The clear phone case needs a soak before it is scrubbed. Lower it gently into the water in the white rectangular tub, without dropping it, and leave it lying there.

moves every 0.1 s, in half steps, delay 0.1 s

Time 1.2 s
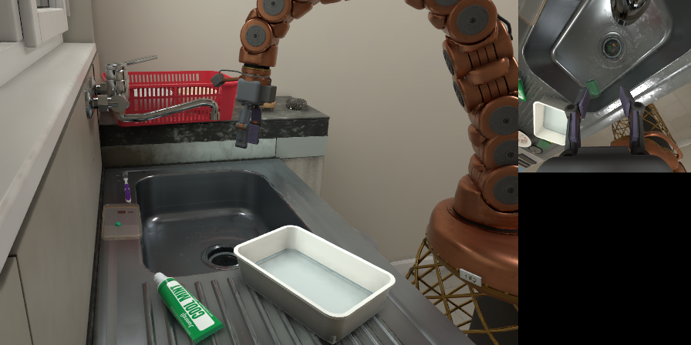C521 R495568479491599492544512589048e555477475

R423554446492544507500
R422552449492544507491
R416552453492544507500
R412550455492542507492
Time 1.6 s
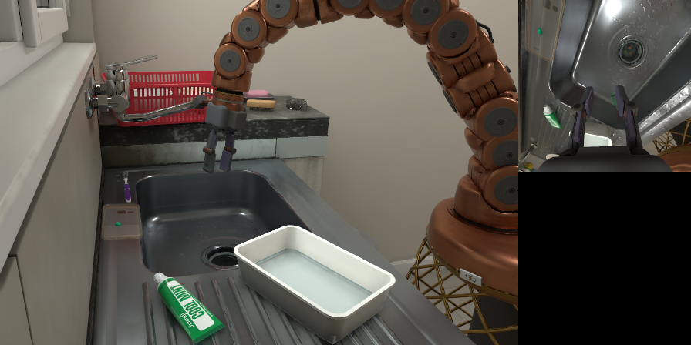C521 R479579467485598491570517569034e543487469

R411548459492540507500
R408546462492538507494
R411546468493536505500
R410540472494534507500
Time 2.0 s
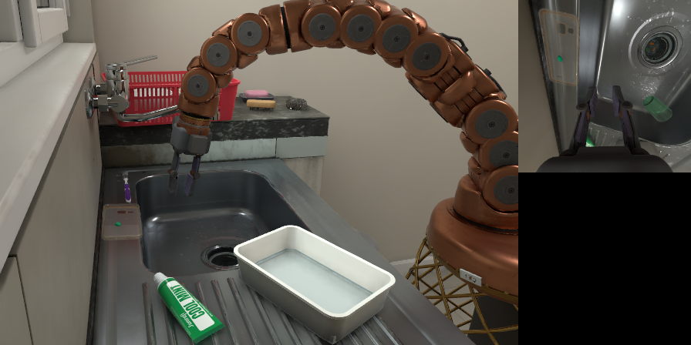C521 R460589459480598491586522546025e530501464

R425532478494528507500
R447524484496520506500
R467514493498512505500
hold
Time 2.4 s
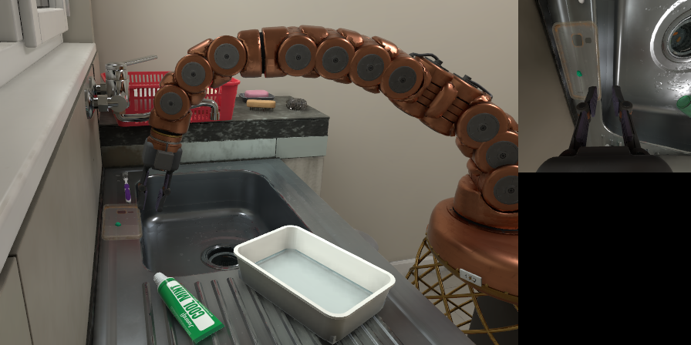C521 R447596455476597492592525529025e519515464

hold
R500498500
hold
R500504500500500500497
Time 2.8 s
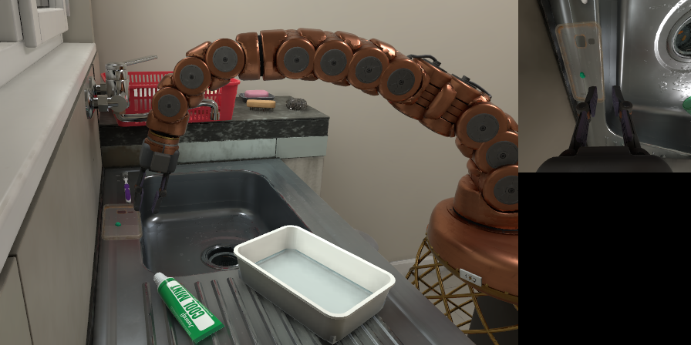C521 R446596455475596492592526528025e518517464

R493522498
R486540497500500500496
R485546495
R488538496
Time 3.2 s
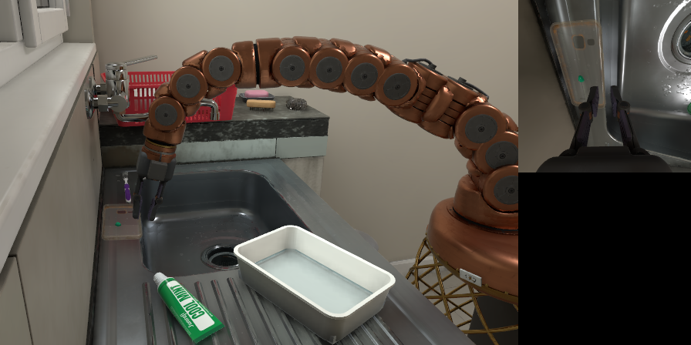C521 R444601454475597492592526528020e516521464

R492522497
hold
R500496500500500500480
hold
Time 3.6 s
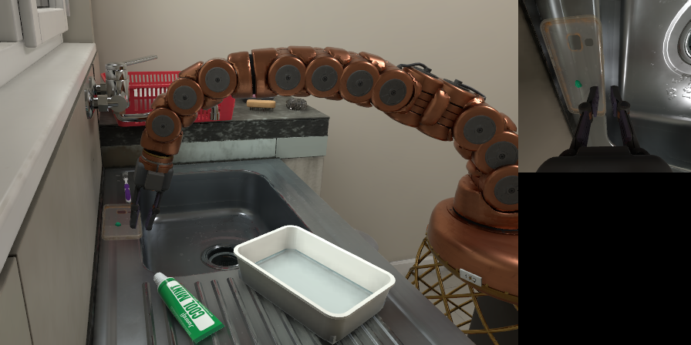C521 R443606454475597492592526528019e515525464

hold
hold
hold
hold
